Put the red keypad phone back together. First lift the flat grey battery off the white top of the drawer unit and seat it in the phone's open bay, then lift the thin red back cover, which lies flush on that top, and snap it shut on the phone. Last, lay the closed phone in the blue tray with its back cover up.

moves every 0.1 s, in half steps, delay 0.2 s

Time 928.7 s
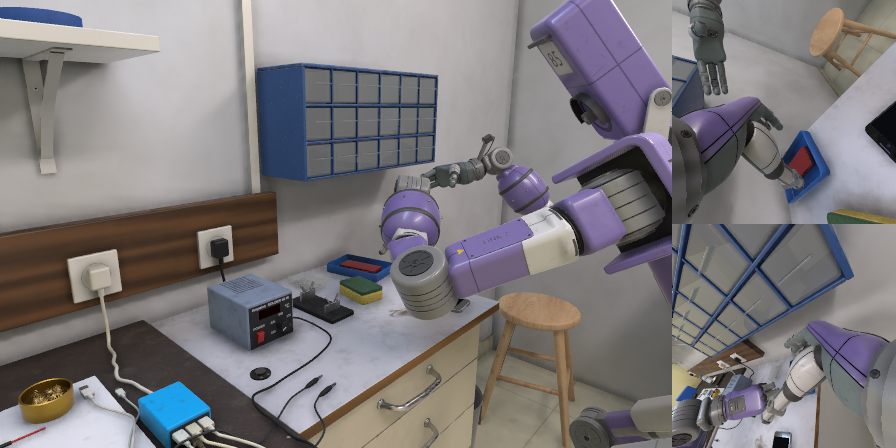C514 R567549552440529425425511565096t515488623i521606624m504606625r487607622e664585547 L538583526455582535443504418056t515501625i515405626m506456574r490460566e537569422

hold
hold
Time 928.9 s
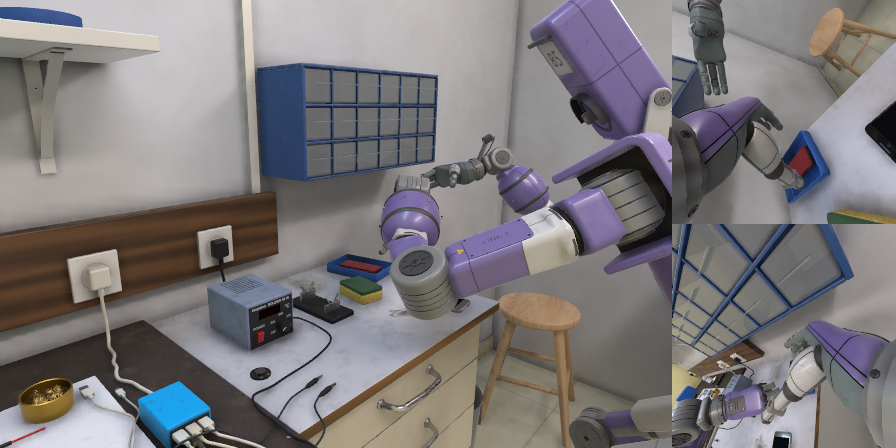C514 R567549552440529425425511565096t515488623i521606624m504606625r487607622e664585547 L538583526455582535443504418056t515501625i515405626m506456574r490460566e537569422

hold
hold
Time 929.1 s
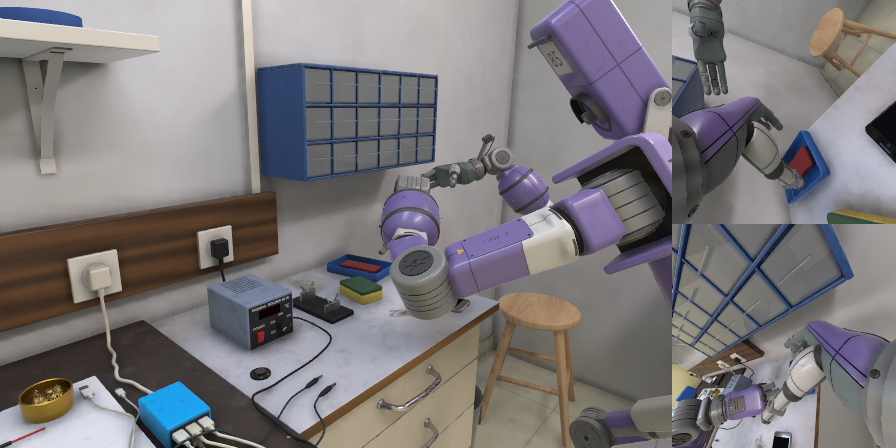C514 R567549552440529425425511565096t515488623i521606624m504606625r487607622e664585547 L538583526455582535443504418056t515501625i515405626m506456574r490460566e537569422

hold
hold
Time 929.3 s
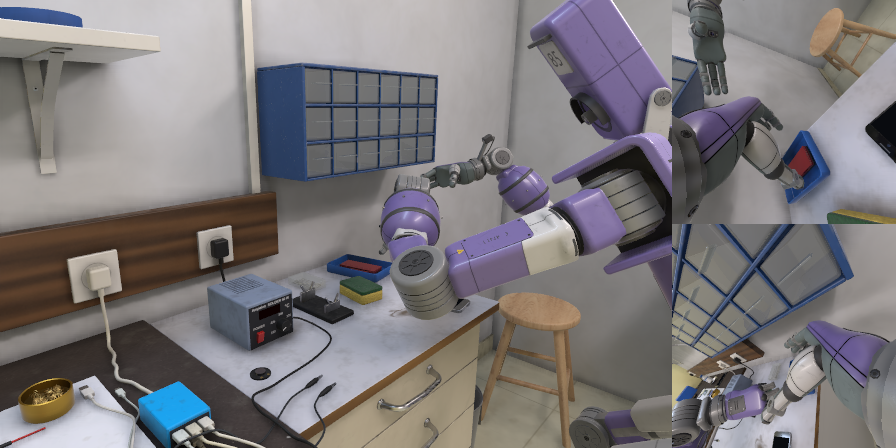C514 R567549552440529425425511565096t515488623i521606624m504606625r487607622e664585547 L538583526455582535443504418056t515501625i515405626m506456574r490460566e537569422

done
